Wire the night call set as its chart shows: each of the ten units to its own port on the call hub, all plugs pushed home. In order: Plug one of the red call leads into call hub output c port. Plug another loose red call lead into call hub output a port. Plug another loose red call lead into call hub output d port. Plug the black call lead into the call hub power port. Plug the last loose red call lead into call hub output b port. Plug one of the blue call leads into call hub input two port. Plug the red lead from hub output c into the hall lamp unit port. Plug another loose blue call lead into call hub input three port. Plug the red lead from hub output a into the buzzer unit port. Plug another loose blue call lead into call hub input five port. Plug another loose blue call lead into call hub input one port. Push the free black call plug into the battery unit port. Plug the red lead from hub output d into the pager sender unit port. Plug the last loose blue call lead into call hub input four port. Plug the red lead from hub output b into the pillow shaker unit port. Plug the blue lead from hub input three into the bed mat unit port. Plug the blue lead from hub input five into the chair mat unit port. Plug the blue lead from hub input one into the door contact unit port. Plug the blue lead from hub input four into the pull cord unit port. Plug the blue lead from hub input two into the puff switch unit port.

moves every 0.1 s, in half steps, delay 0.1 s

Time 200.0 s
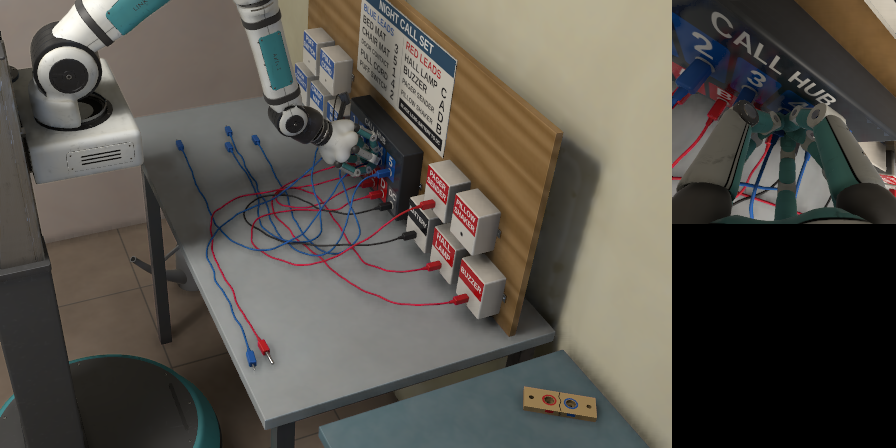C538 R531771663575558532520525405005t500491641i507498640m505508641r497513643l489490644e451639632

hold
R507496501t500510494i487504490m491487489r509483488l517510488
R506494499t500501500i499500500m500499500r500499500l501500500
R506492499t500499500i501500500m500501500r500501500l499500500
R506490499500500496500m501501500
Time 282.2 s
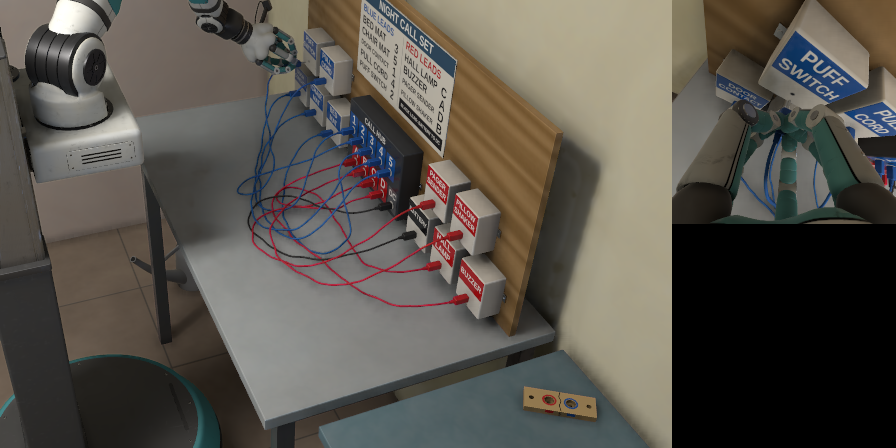C538 R482760758575560528516526405007t500491641i505499639m507508641r498514643l489491644e411644679

R507498501
R507498501
R509496501
R506496499
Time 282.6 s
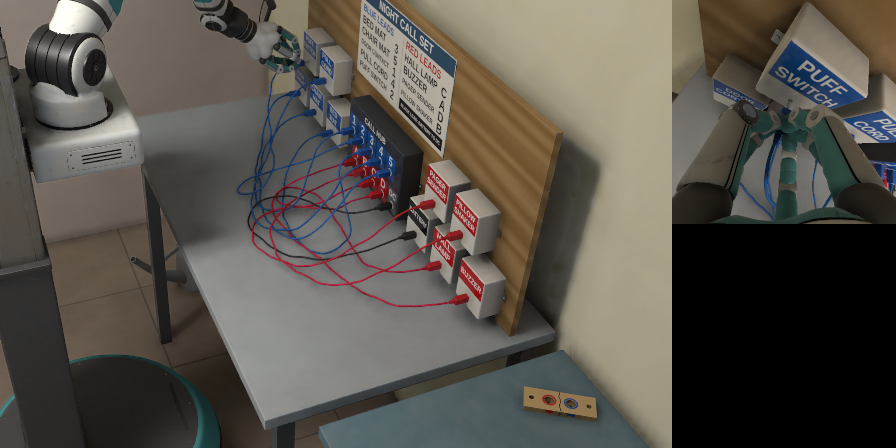C538 R484760759575560528516525405007t500491641i505499639m507508641r498514643l489491644e412645679

hold
hold
R504498498500500500500
R504498500
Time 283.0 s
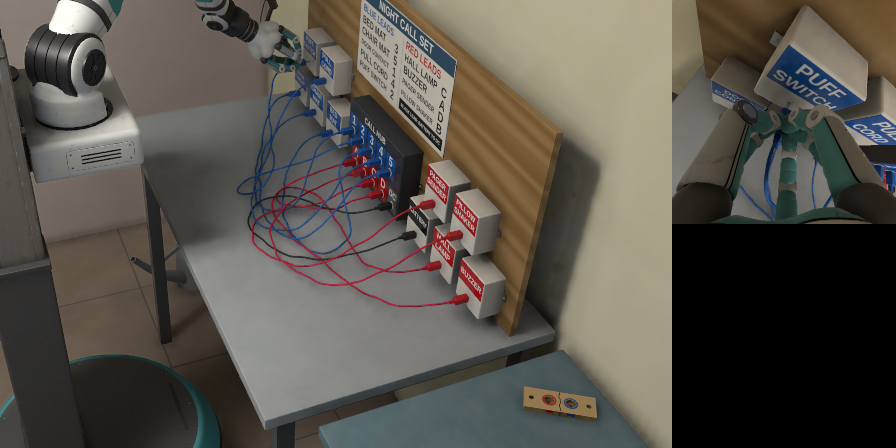C538 R484760759575560528516525405007t500491641i505499639m507508641r498514643l489491644e412645679

R510498502i477507479
R517498504
R518498505
R518496505
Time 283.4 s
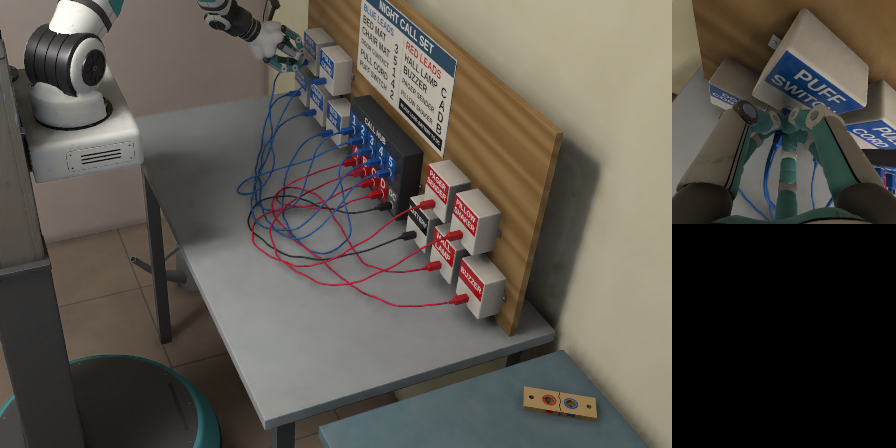C538 R486760760575560528516525404007t500491641i505499639m506508641r498514643l489491644e413646679

R523498508
R523498508
hold
hold
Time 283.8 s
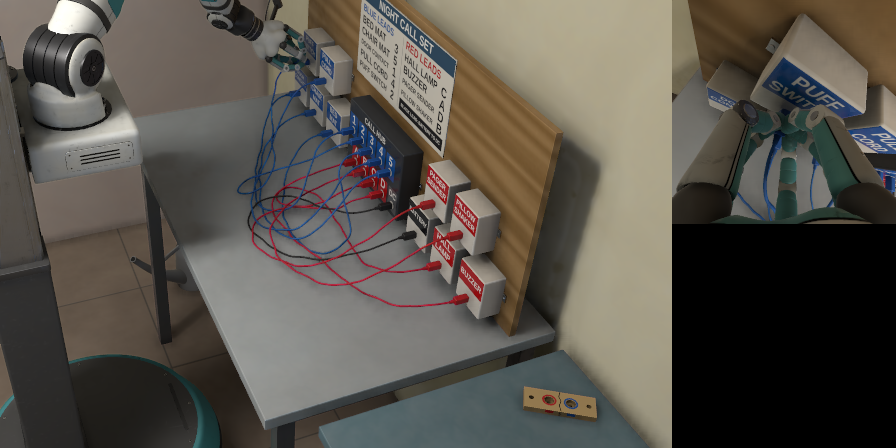C538 R487760760574561528516525404007t500491641i505499639m506509641r498514643l489491644e414647679

R512498503
R507498501
R506498499
hold
R507498501
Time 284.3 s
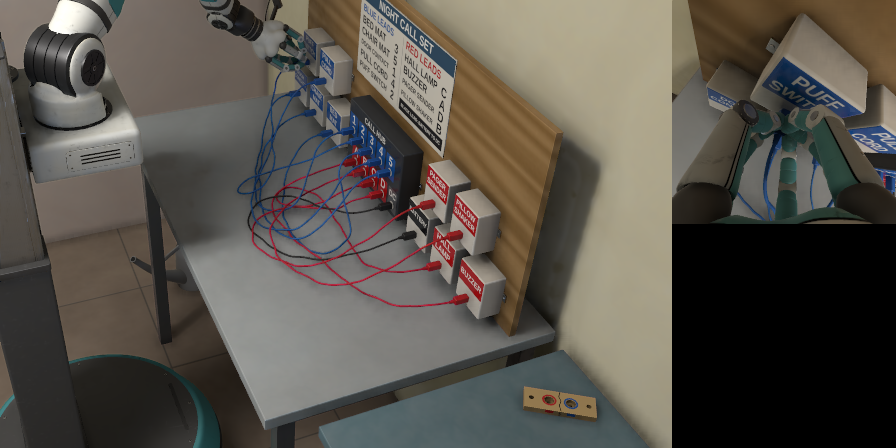C538 R487760760575560528516525404007t500491641i505499639m506508641r498514643l489491644e414646679

hold
Rt500518487i478507480m483477477r514470473l531516472
R507496501t500509493i488503489m489485486r509478482l521512482
R506494499t500491502i509497502m502503500r495496497l499504497
R507492501t500478505i525491507m512517505r485511503l482498502
R506492499t500478505i525492508m513518506r483513504l479497503
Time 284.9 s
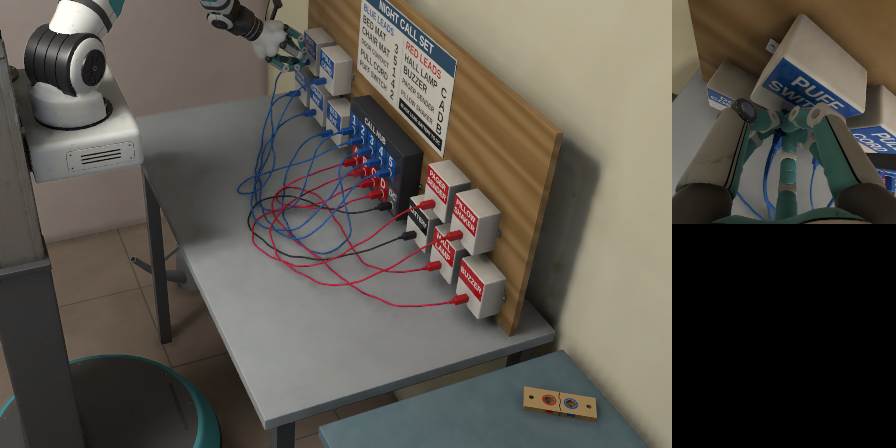C538 R488759761575560528516525404017t500483643i511496640m509512642r494516643l485491643e414646679

R501492497505500491500i520494506r484515504l479497504
R501490497507500482500i519495505r489509502l489499502
R501490497509500481500i519494505r497502501l497501501
R498488496508500483500i518494505r500498500l501501500
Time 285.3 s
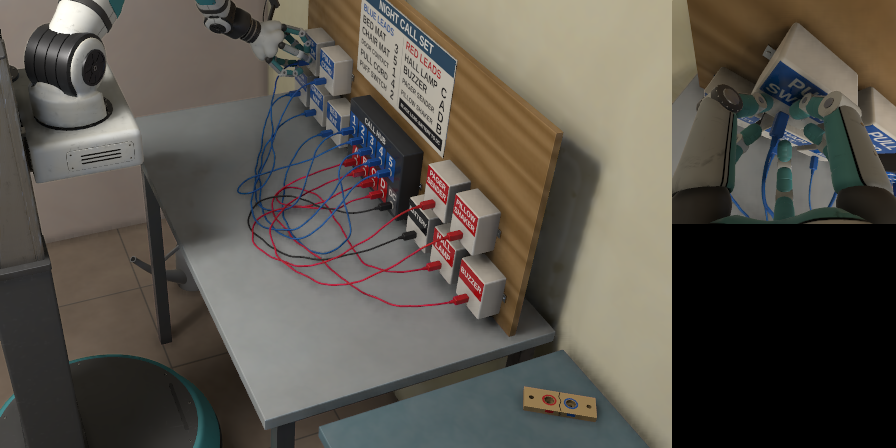C538 R487758761580552531518527406052t500467646i524493643m519526647r478529647l467489647e413647680

R497482497507500486500i518494505l502501500
R494480496505500491500i517494505
R488474492497500508500i515494504
R481470486489502524500
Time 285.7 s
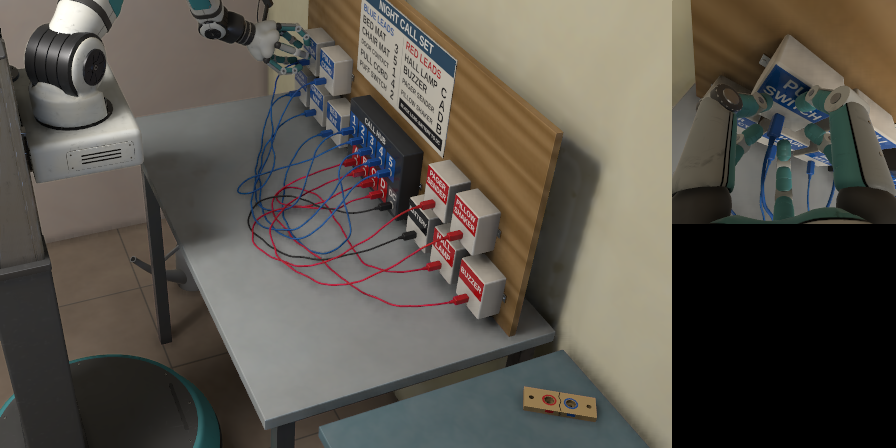C538 R485755760582548531519528406050t500467647i534489647m519526647r480527647l468490647e411645680

R468460481486502532500
R456456478486500532500i504498501r501500500
R451454478492498521500i493503499
R454454479i490504498
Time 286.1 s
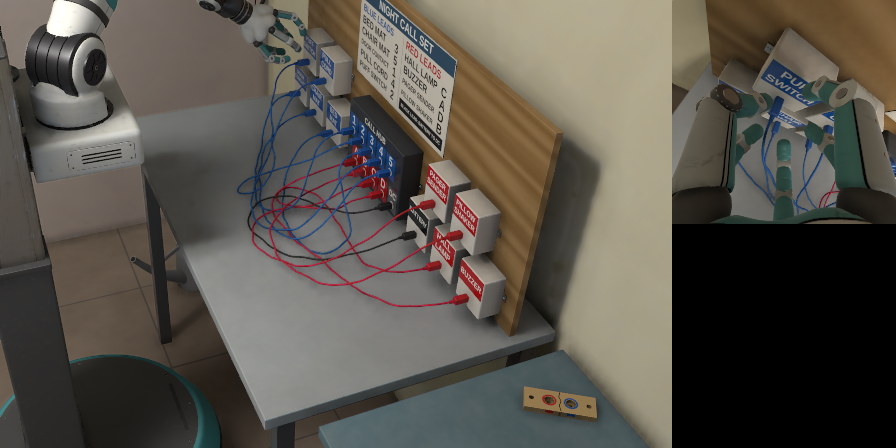C538 R477747756570566526514523404050t500467647i541486649m520526647r480527647l468490647e407633672

R456446478499500503500i490504498
R455438476
R460440478
R471450484
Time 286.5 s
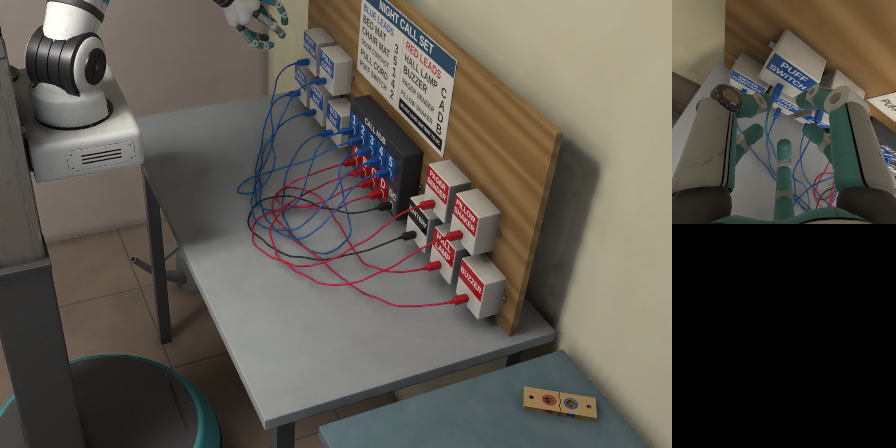C538 R468735752570567526514523404050t500467647i532490647m520526647r481527647l468490647e401624664

R485470491
hold
hold
R499498498
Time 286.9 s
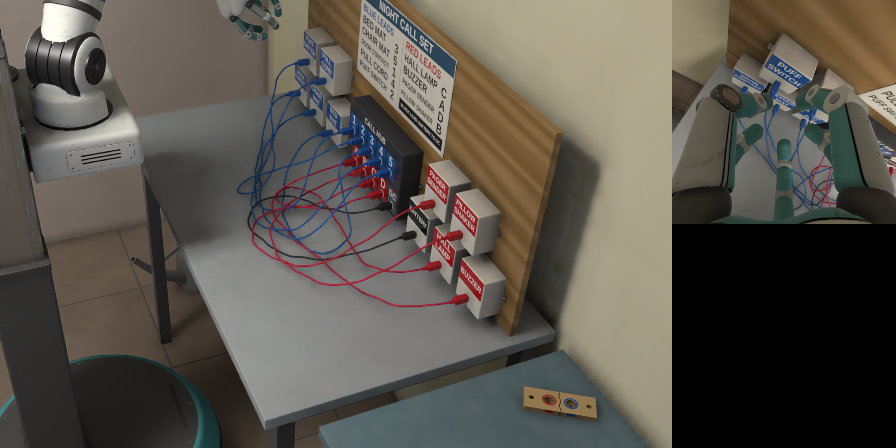C538 R466732751570567526514523404050t500467647i532490647m520526647r481527647l468490647e400622662

hold
hold
hold
hold
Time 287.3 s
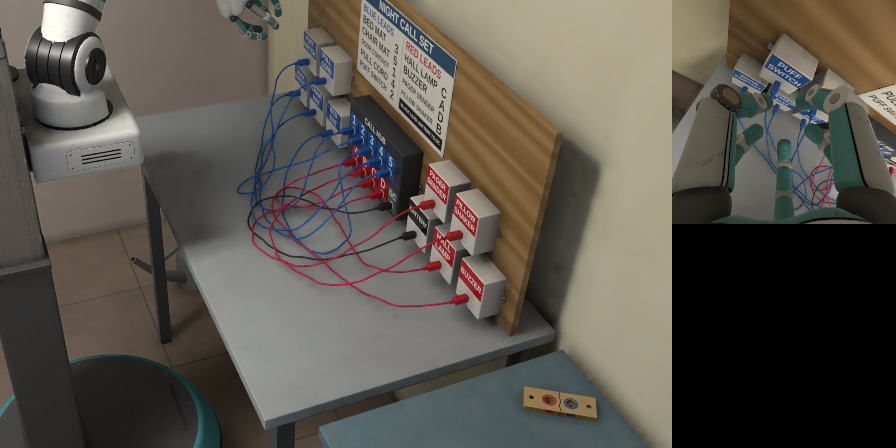C538 R466732751570567526514523404050t500467647i532490647m520526647r481527647l468490647e400622662

hold
hold
hold
hold
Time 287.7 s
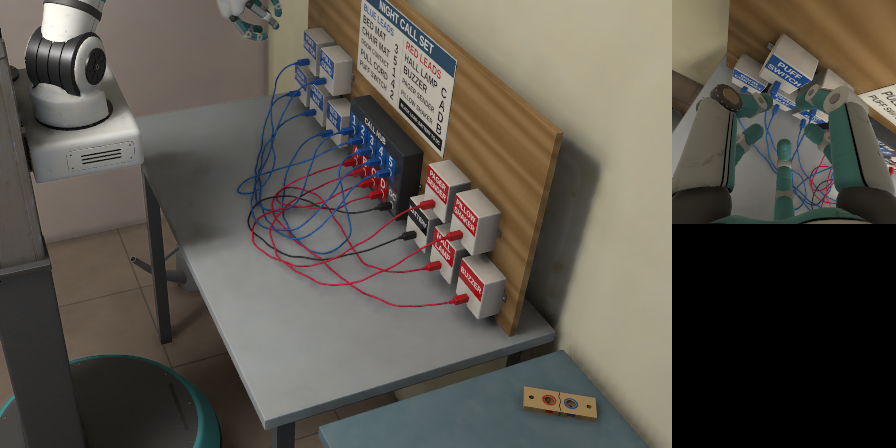C538 R466732751570567526514523404050t500467647i532490647m520526647r481527647l468490647e400622662

done
